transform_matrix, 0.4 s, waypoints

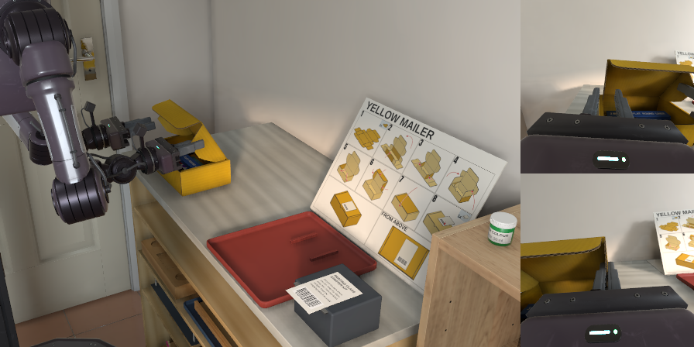R 444 -79 131, 99 2 10, 2 -100 1, 2. L 387 126 126, 99 -6 10, -6 -100 -2, 28. Base. Camera -124 -1415 748, 44 79 -44, 87 -49 0
right matrix: -0.100 0.023 0.995 0.444 0.003 -1.000 0.023 -0.079 0.995 0.005 0.100 0.131; gripper: 0.002
left matrix: -0.104 -0.058 0.993 0.387 -0.009 -0.998 -0.060 0.126 0.995 -0.015 0.103 0.126; gripper: 0.028
base: 0.000 0.000 0.000

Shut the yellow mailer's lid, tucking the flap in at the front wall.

right matrix: -0.105 0.020 0.994 0.445 0.003 -1.000 0.021 -0.077 0.994 0.006 0.105 0.131; gripper: 0.005
left matrix: -0.090 -0.619 0.780 0.401 -0.041 -0.781 -0.624 0.150 0.995 -0.088 0.045 0.122; gripper: 0.031
